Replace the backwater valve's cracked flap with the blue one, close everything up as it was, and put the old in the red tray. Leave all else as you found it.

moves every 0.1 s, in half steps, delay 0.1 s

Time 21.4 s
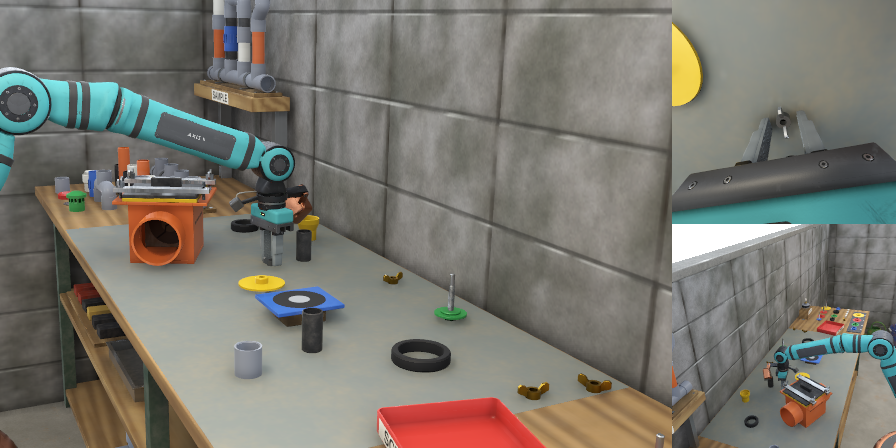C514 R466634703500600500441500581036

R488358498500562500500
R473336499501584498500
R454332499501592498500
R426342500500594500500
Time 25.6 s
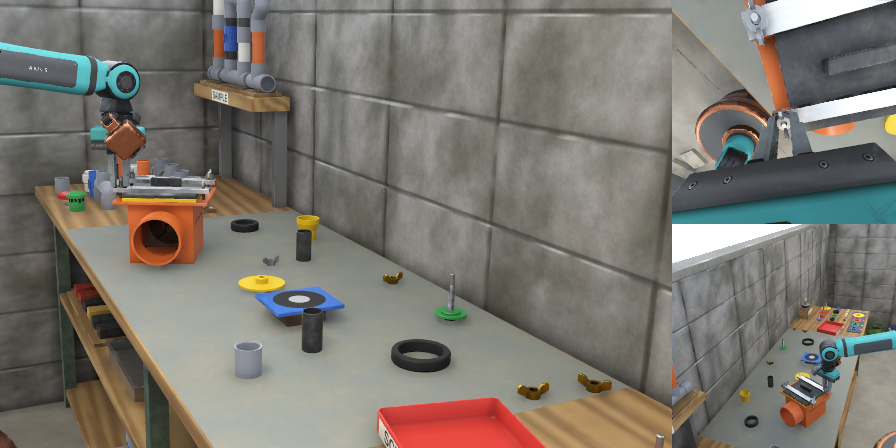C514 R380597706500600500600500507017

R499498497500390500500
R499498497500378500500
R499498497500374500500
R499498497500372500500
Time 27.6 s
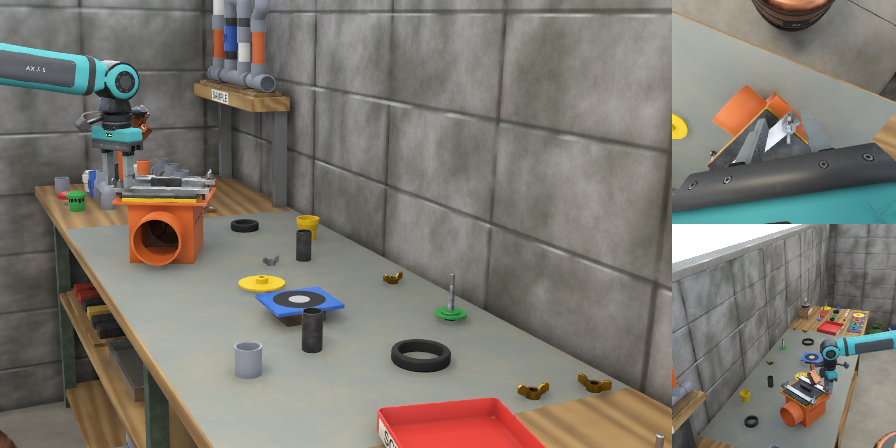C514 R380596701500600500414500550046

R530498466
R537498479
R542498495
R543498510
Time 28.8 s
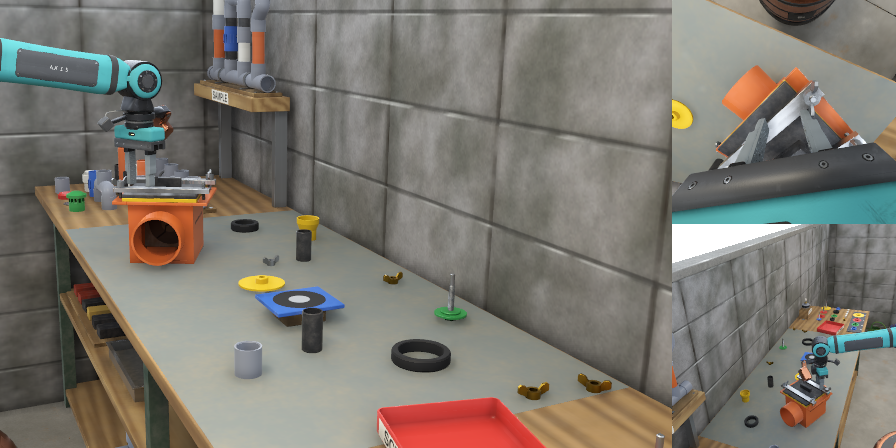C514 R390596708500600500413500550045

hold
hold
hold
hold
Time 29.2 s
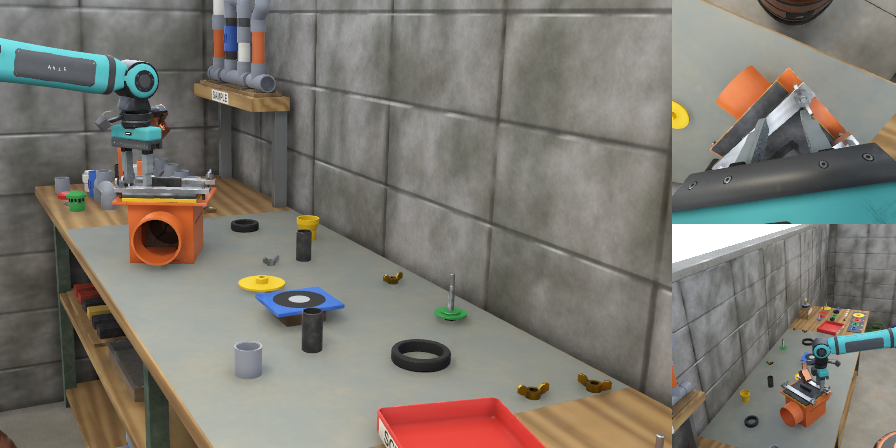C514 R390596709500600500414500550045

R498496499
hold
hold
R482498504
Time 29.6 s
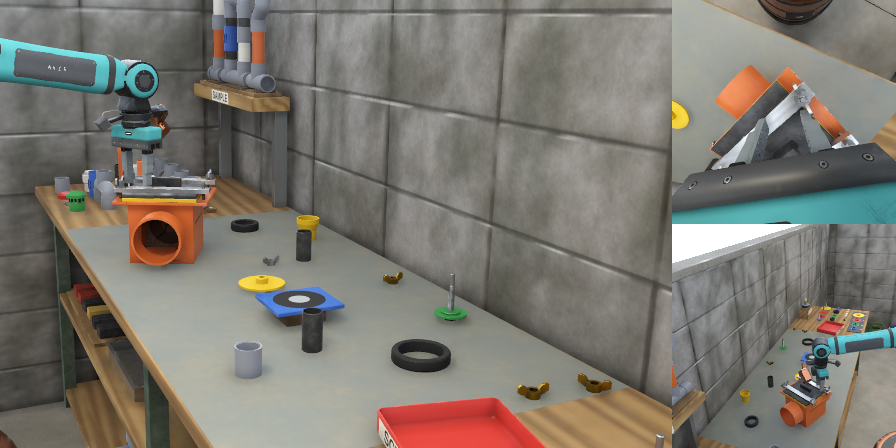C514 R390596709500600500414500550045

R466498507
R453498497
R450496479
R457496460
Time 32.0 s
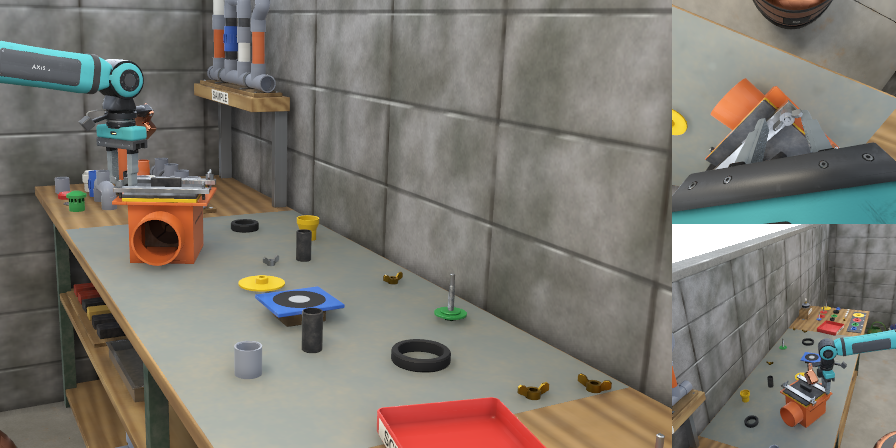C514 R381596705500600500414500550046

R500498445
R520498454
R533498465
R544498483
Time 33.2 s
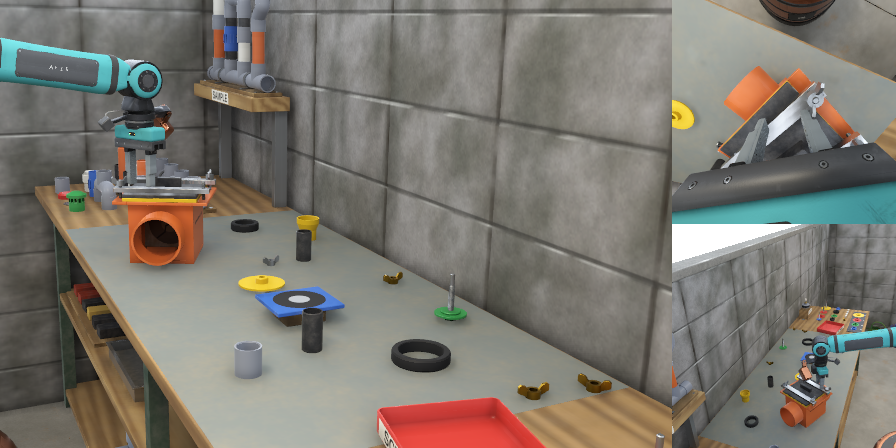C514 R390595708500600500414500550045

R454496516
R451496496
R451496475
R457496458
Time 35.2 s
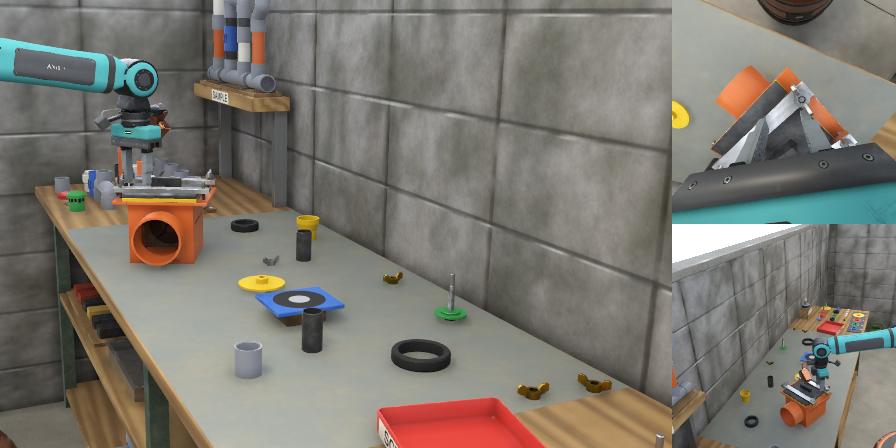C514 R388595710500600500414500550046

R451496475
R457496458
R469498449
R486498447
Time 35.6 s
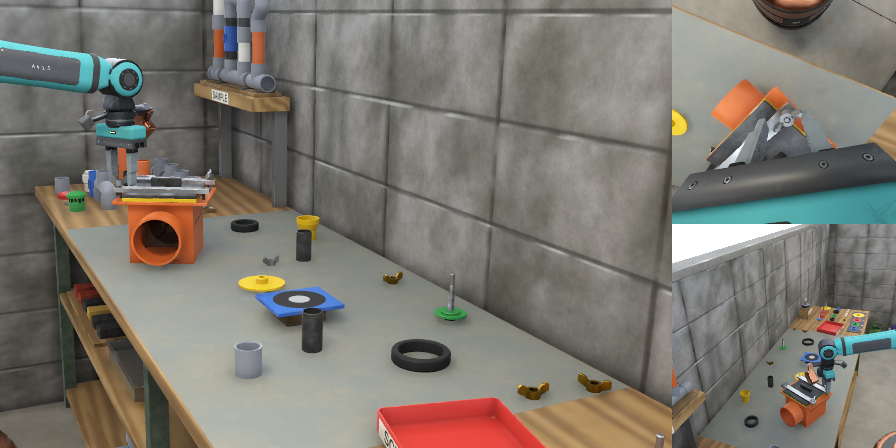C514 R380595704500600500414500550046

R502498456
R505500497
R497502539
R492502548
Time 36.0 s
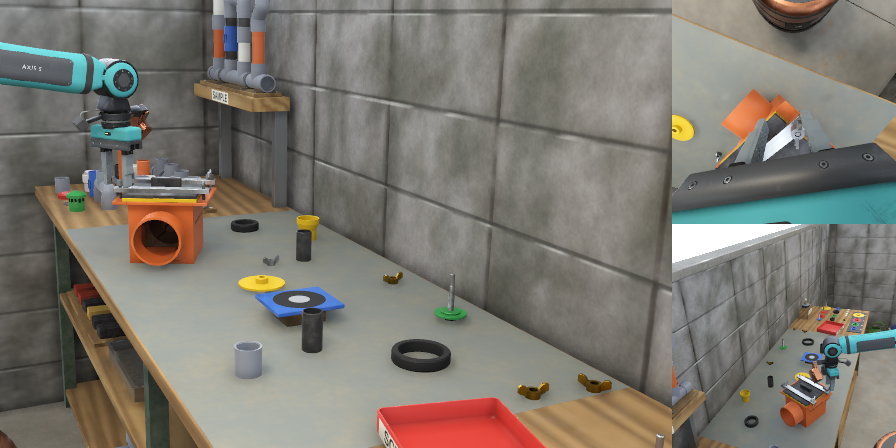C514 R381595702500600500414500550046

R494500530500500500460
R497496509500500500460
R498498499500500500464
hold
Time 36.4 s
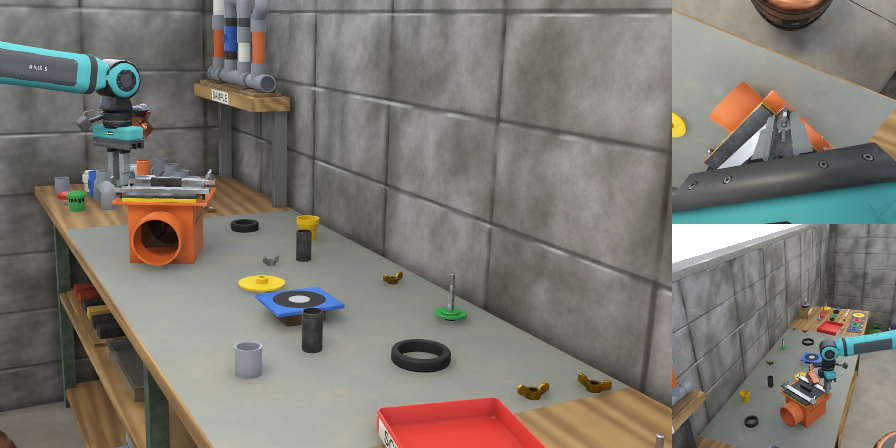C514 R380596706500600500414500550018

R499498497500496500500
R499492497500480500500
R499488497500466500500
R499488497500468500500
hold
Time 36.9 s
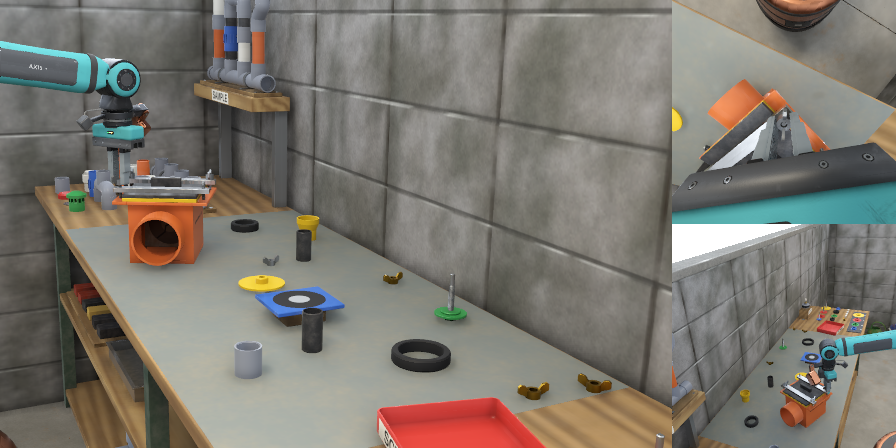C514 R380594706500600500407500537018

R498496499
hold
hold
R501476496503504499500
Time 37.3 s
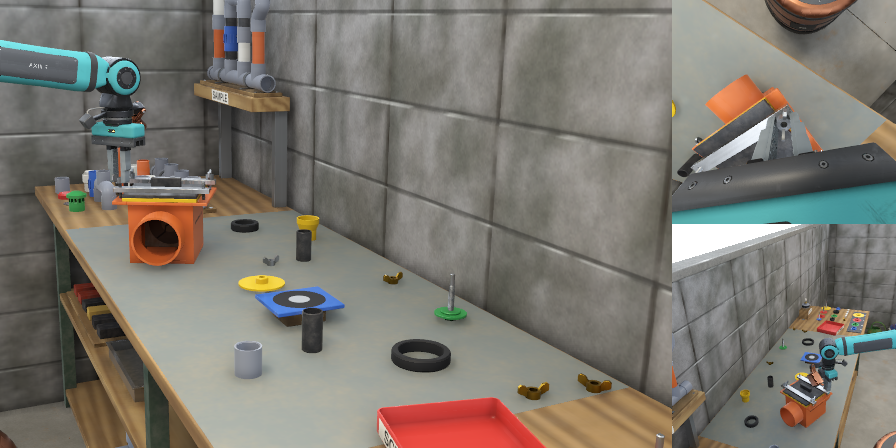C514 R380594707500600499406500535018

R513456494503508499500
R549448485500520500500
R591458476500532500500
R629476468500544500500
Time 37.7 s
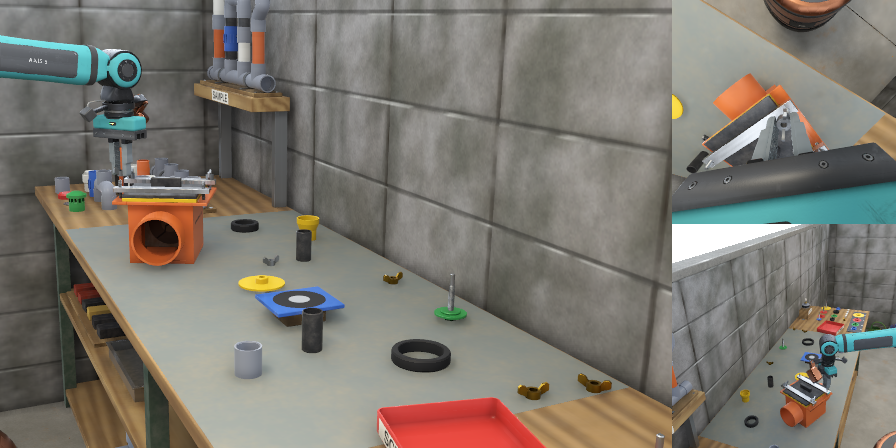C514 R384588705500600500409500541018

R650486462500550500500
R660494459498552499500
R662498458498554499500
R662502458499554497500
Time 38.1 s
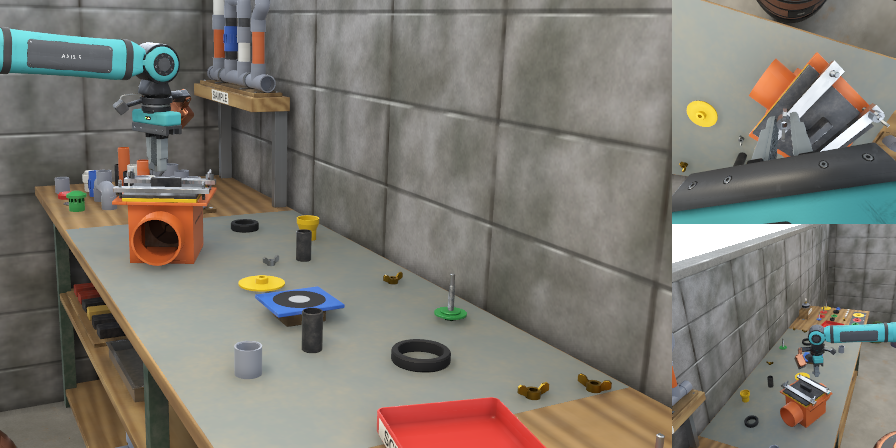C514 R413586699499600500427499568018

R662508458499554497500
R660522459499554497500
R657540460499554497500
R646566463499552497500
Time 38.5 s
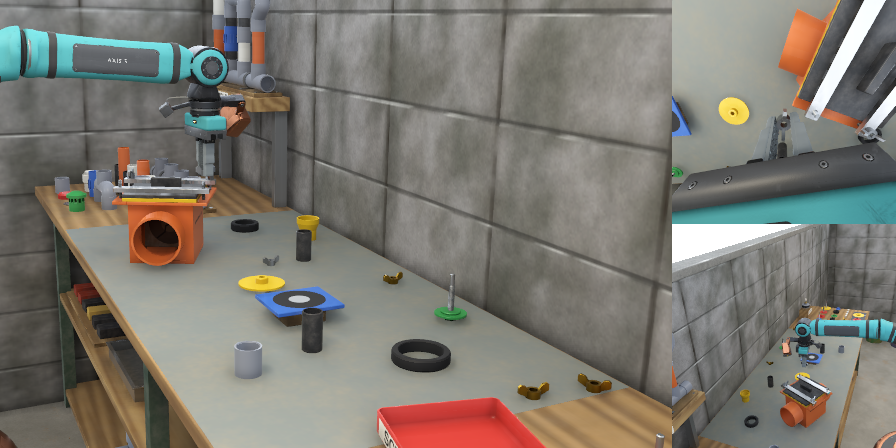C514 R437588693499600500449499586018

R632590466499552497500
R606616473501552498500
R584636478501554498500
R556652483501554498500
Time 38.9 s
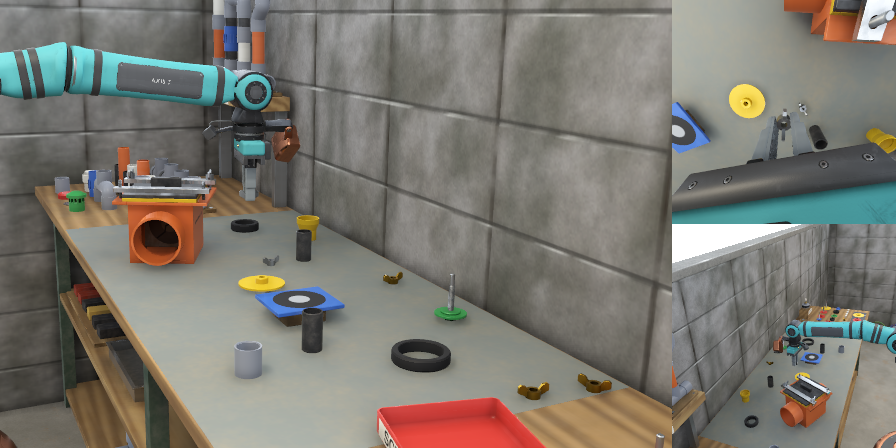C514 R459604688499600500478500597018

R537658489500552500500
R518642496500544500500
R508618496500534500500
R499582497
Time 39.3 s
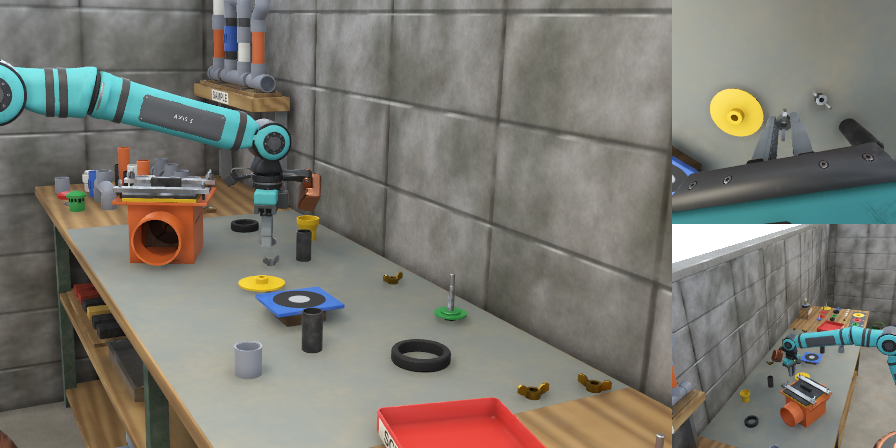C514 R466630687499600500507500600018

R497554497
R496528499501502498500
R498510499501500498518
hold
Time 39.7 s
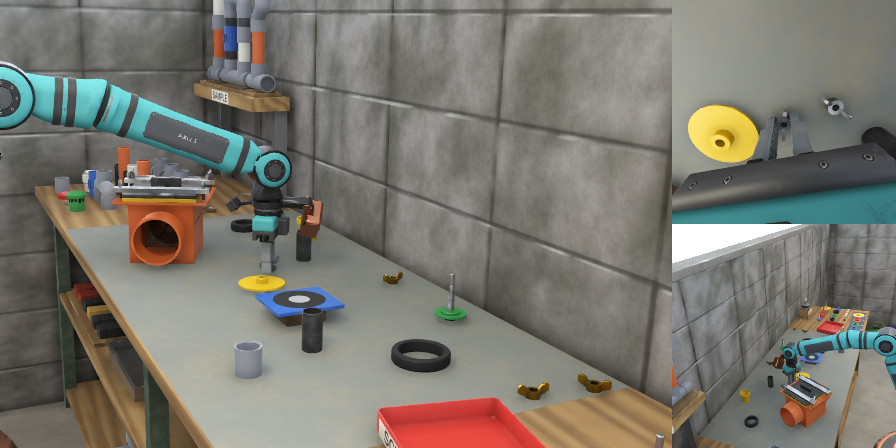C514 R466640686500600500512500599018

hold
hold
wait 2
R499474497
R499444497500504500500
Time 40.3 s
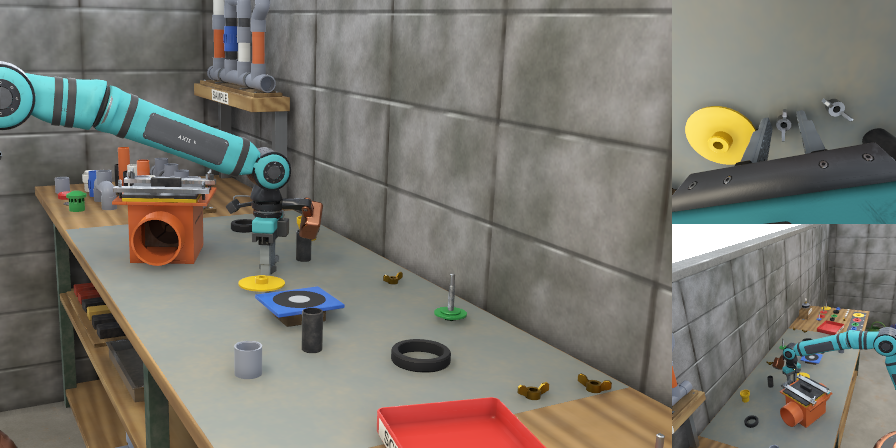C514 R466639686500600500512500599036

R498398499500524500500
R495364503500548500500
R488342511500564500500
R480336523500570500500
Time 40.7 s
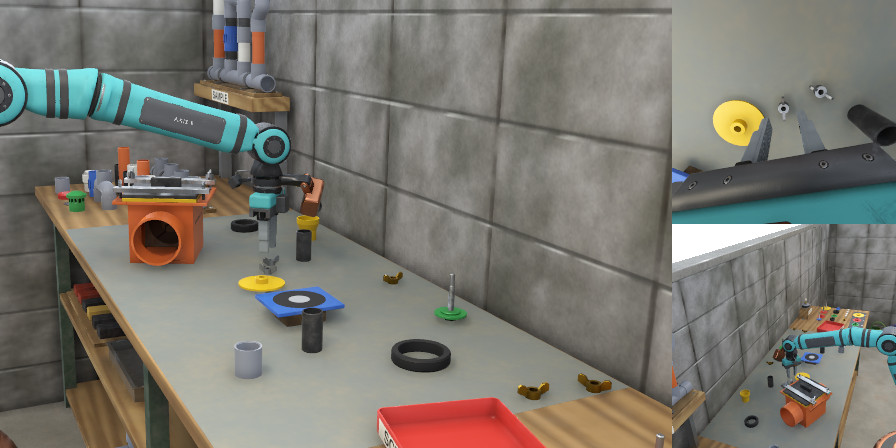C514 R465616688500600500538500592036

R466340539500572500500
R451350557500572500500
R433374579500572500500
R418400599499572502500
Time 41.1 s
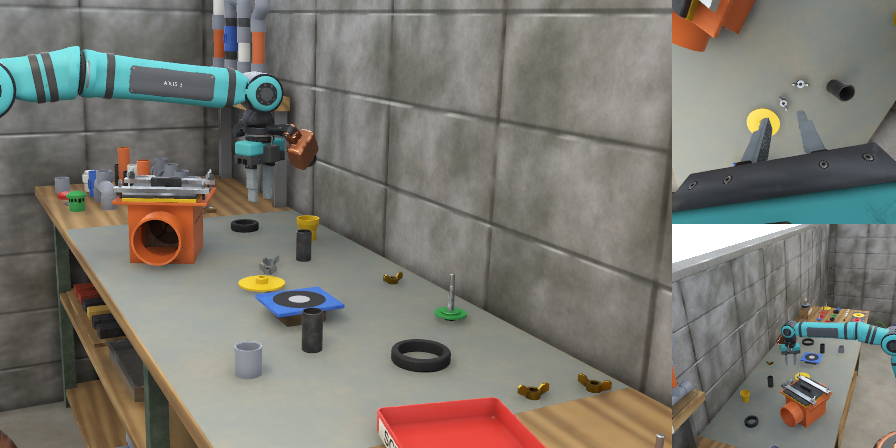C514 R456592698501600500573499568036

R405436613499574502500
R399466624499574502500
R395488629502572501500
R396498627502570501500
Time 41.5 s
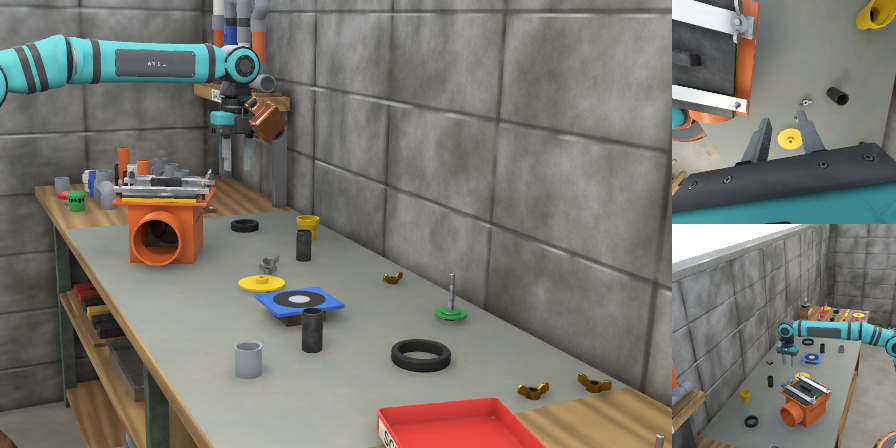C514 R440586719500600500595500531036

R407506612502562501500
R423510590502550501500
R448516561502532501500
R467516535
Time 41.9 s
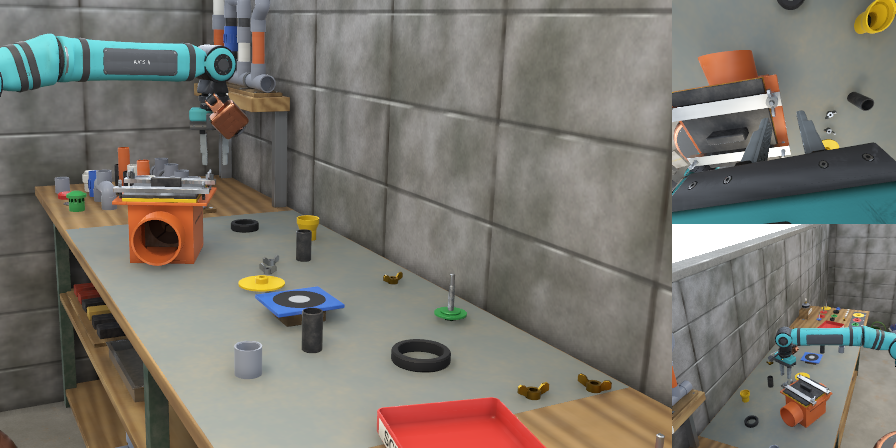C514 R428588733501600500600499505036

R484512516
hold
R496500501500500500500
hold
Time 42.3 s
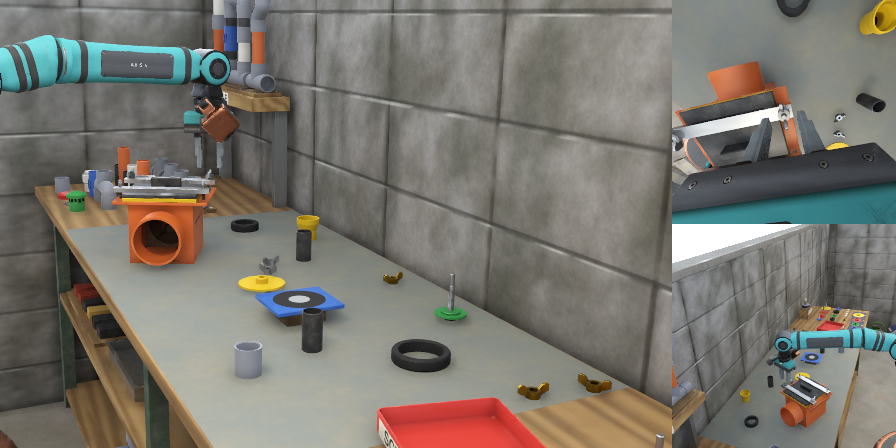C514 R426590736500600500600500503036

hold
hold
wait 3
R499512497500502500500
R499526497
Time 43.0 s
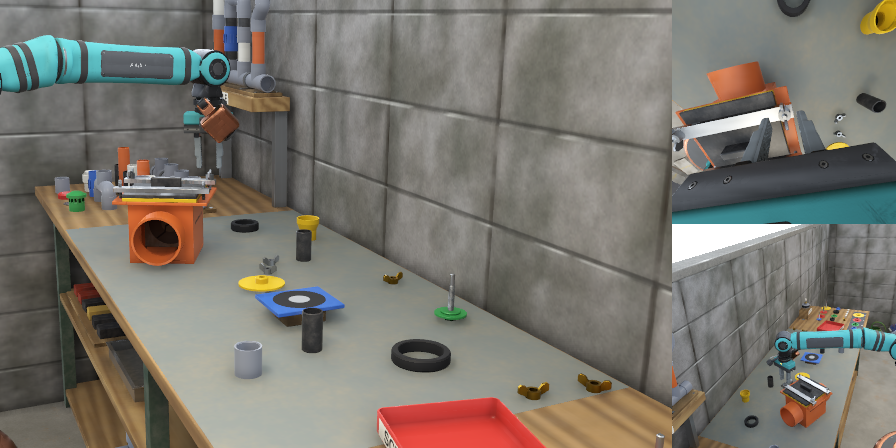C514 R426591736500600500600500502036

R499534496
R499530496
R499518497
hold
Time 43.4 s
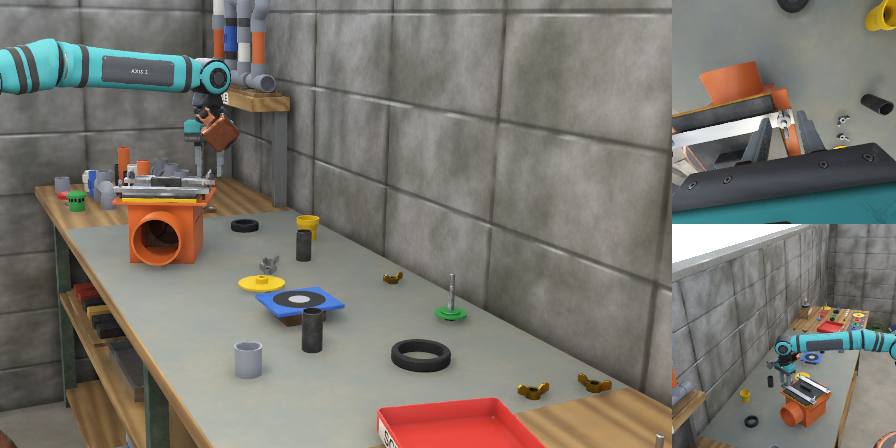C514 R426596735500600500600500502036

hold
R497498497
R497498497500500500464
hold
hold
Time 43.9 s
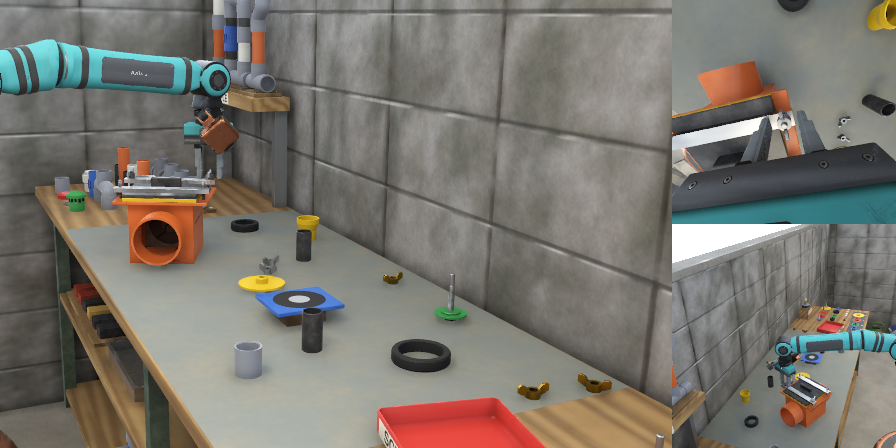C514 R426597735500600500600500502018

hold
hold
hold
R499496497500462500500
R499496497500424500500
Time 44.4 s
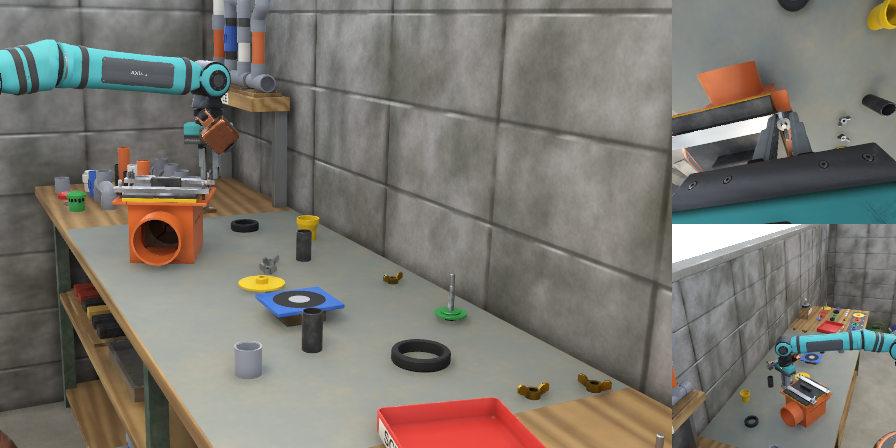C514 R426597735500600500599500512017

R499496497500390500500
R499496497500378500500
R499496497500374500500
R499496497500372500500
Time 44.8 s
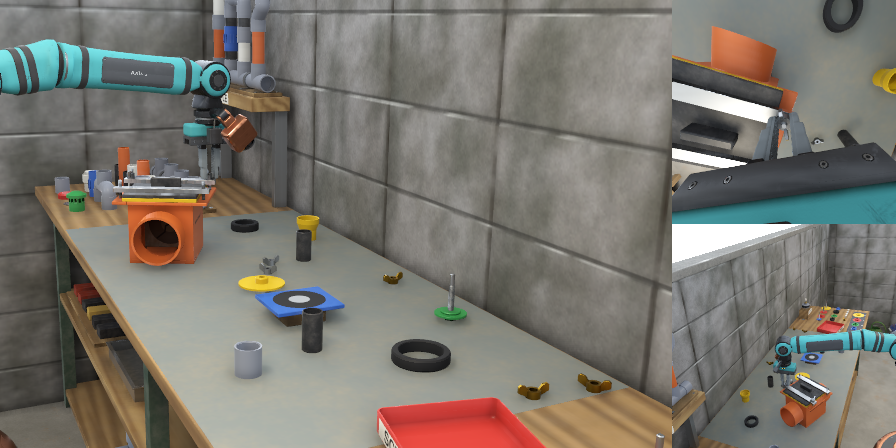C514 R426597735500600500574500567017

R498496499500370500500
R498496499500370500500
R498496499500370500500
R498496499502370501500
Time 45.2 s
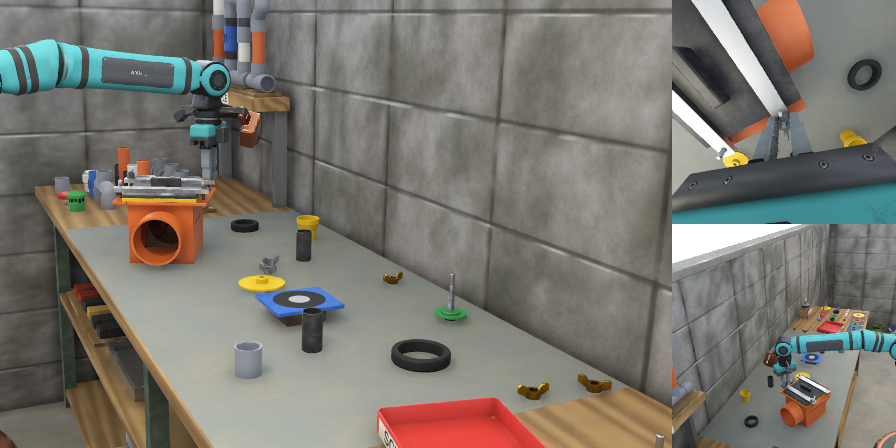C514 R426597735500600500507500600017

R501496498502370501500
R501496498500372500500
R500496500500376500500
R500496500500386500529
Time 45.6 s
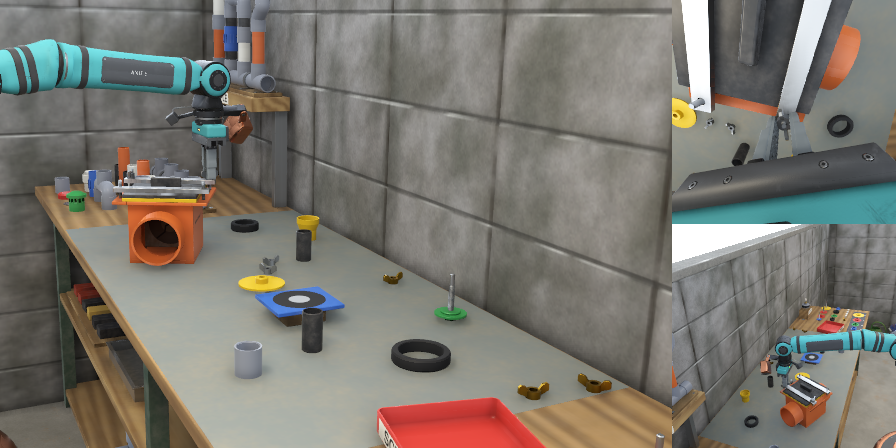C514 R426596735500600500437500578017

R498496499500420500500
hold
hold
R499496502
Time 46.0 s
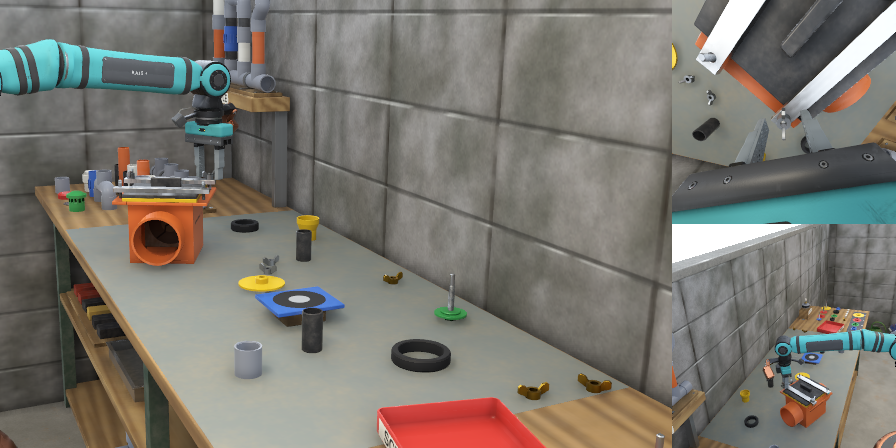C514 R426596735500600500414500551046

R502496524
R501494547
R492494556
R480496548
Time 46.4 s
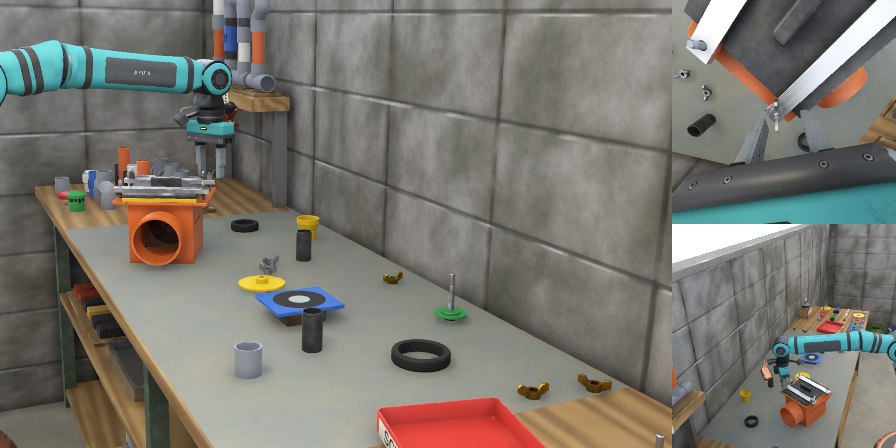C514 R426596743500600499414500551046

R466496531
R458494518
R453496501502500501500
R452496486
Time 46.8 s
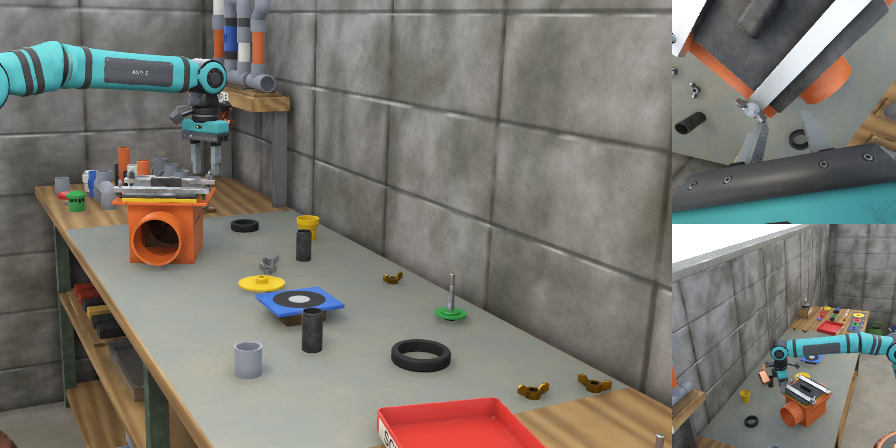C514 R420596746500600500414500551046

R456496468
R464496456
R475496449
R488496447500500500500
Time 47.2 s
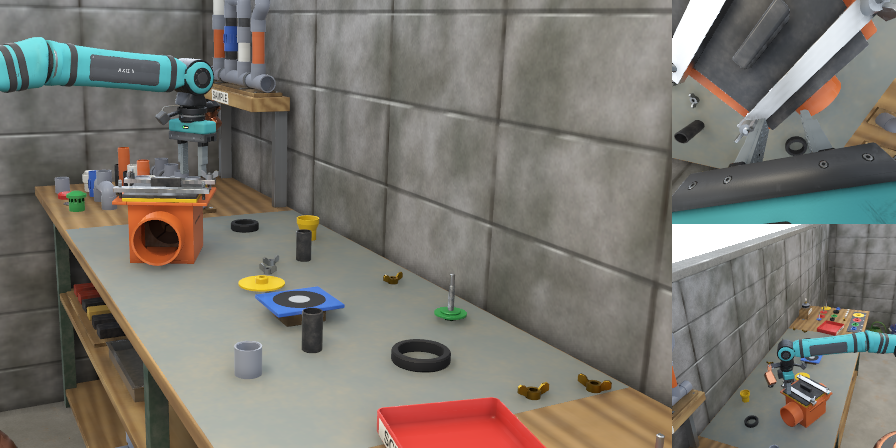C514 R414596740500600500414500551046

R505496453
R519498462
R519498475
hold
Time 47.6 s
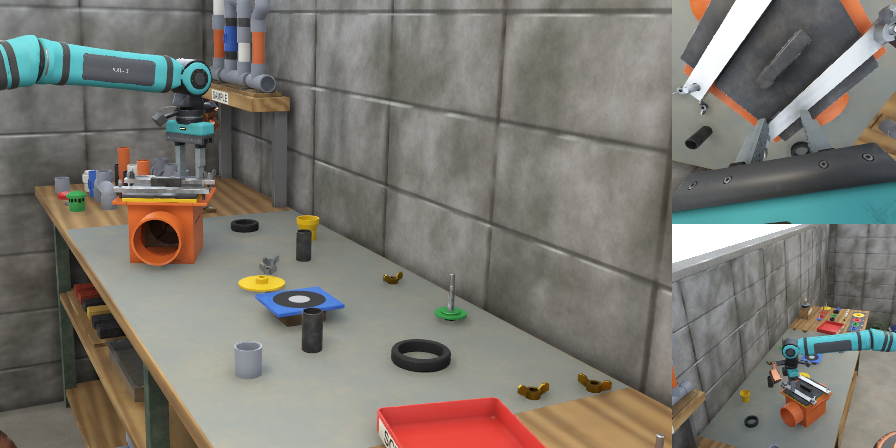C514 R416596733500600500414500551045

hold
hold
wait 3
R513496492
R529496489
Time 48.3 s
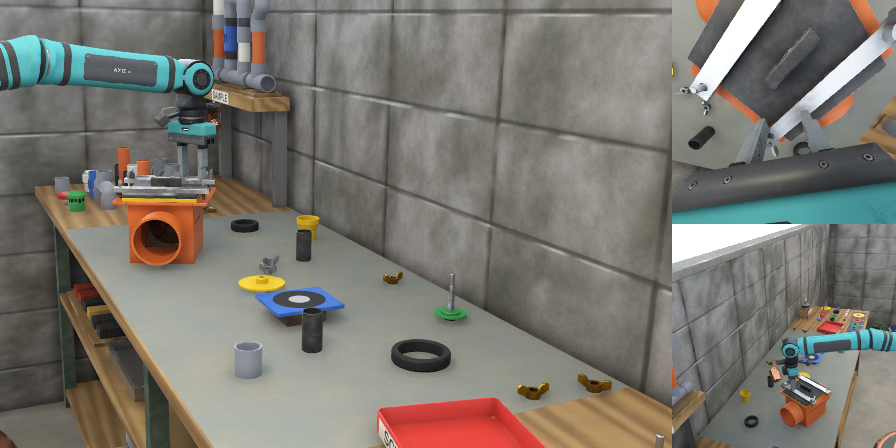C514 R417596733500600500414500551045

R543496498
R545496515
R539498534
R531498546
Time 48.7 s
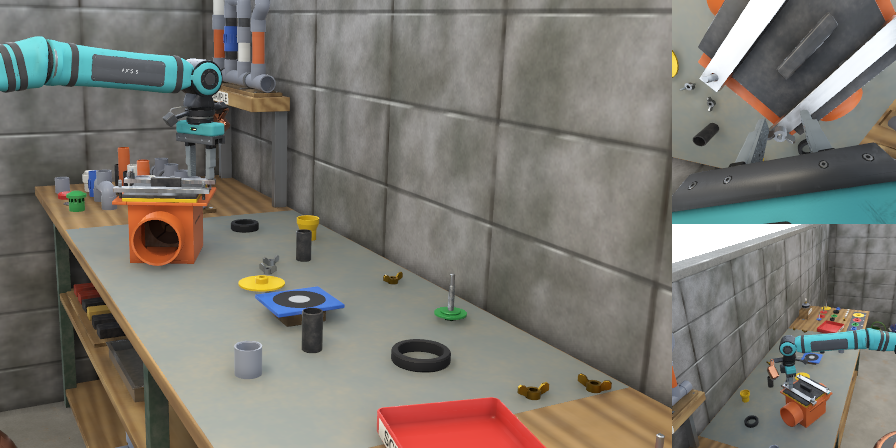C514 R424596734500600500414500551045

R514498551
R497498552
R477496543
R464496532
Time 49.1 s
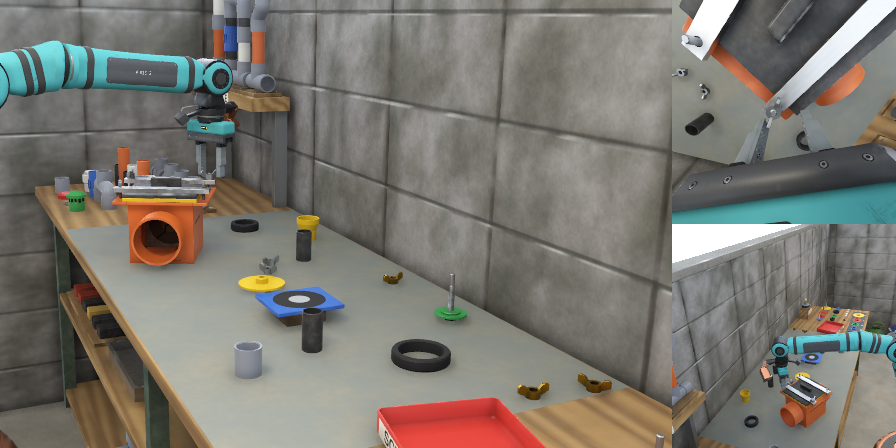C514 R425596743500600500414500551046

R453494514
R448496497
R451496477
R457496460
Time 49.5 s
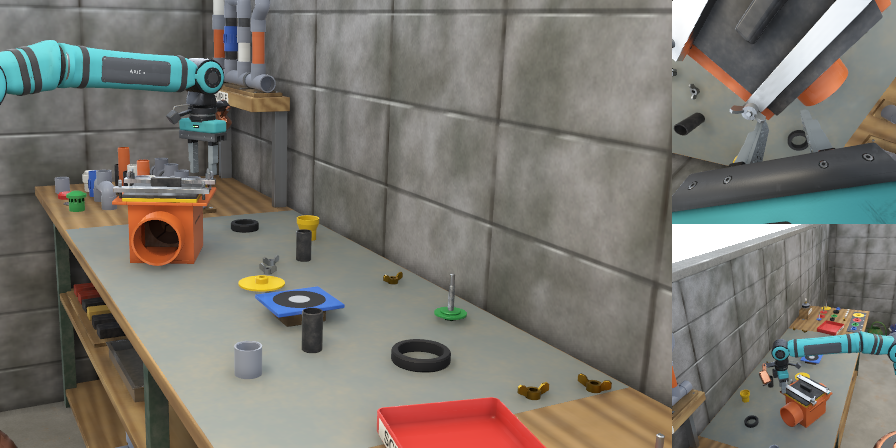C514 R418596744500600500414500551046

R469496447
R479496442
R500496445
R518498453
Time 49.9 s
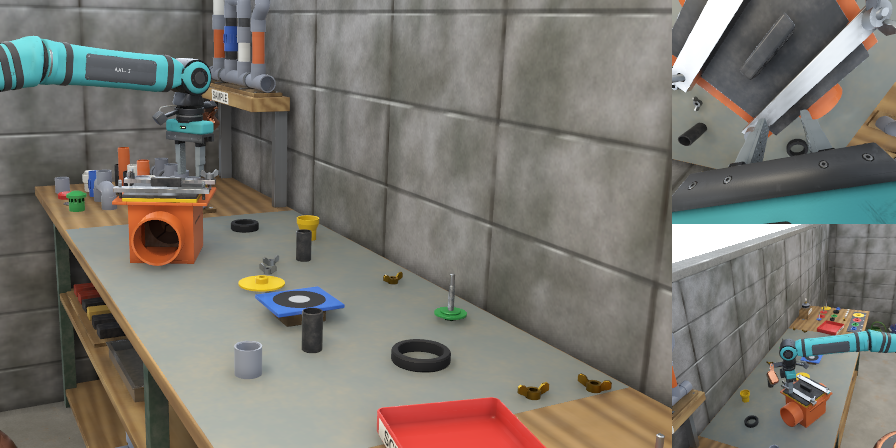C514 R414595737500600500414500551046

R535498465
R543496479
R546496501
R546496520
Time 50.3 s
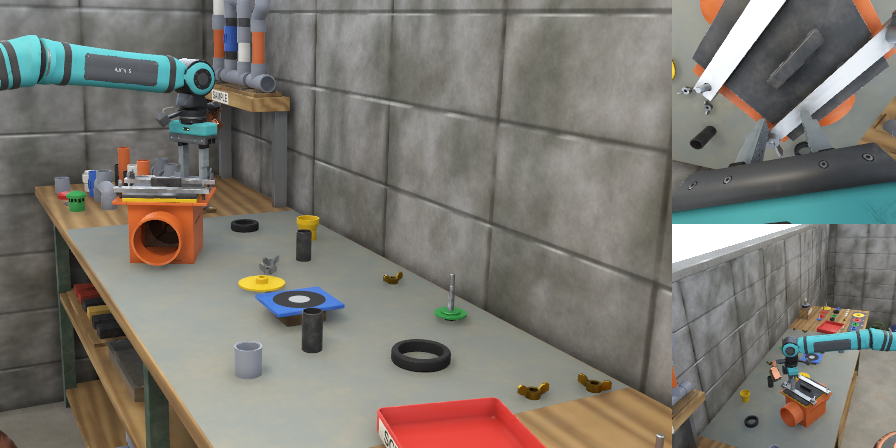C514 R421595732500600500414500551045

R540498537
R530498548
R514498551
R495496551
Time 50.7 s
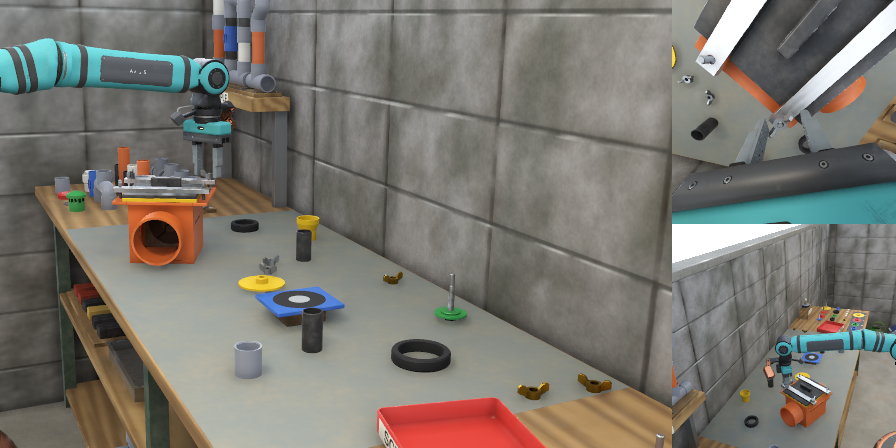C514 R426596738500600500414500551046

R477496543
R464496532
R453496514
R449496495
